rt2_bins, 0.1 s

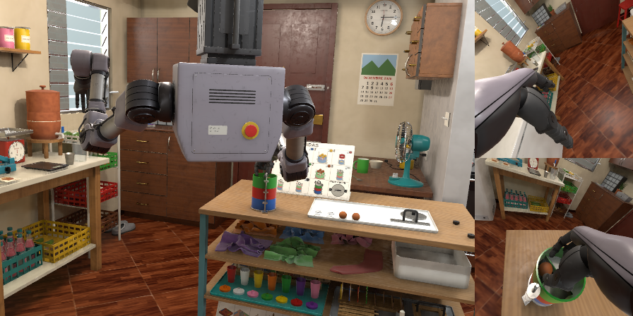R 635 -305 945, -13 22 -97, 92 39 -3, 22, tips 15 21 124, 23 71 125, 5 44 74, -11 40 66, -27 37 59. L 592 425 1214, 0 0 -100, -100 0 0, 96, tips 15 12 123, 26 -105 124, 5 -106 125, -16 -106 122, -40 -102 103. Base. Camera -1181 236 1357, 96 -22 -18, -22 -97 4

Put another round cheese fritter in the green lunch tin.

0 123 119 136 128 129 120 203 128 128 128 128 128 128 128 128 128 128 128 128 128 128 128 128 128 128 128 128 128 0 128 128 128 128 128 128 128 128 128 128 128 128 128 128 128 128 128 128
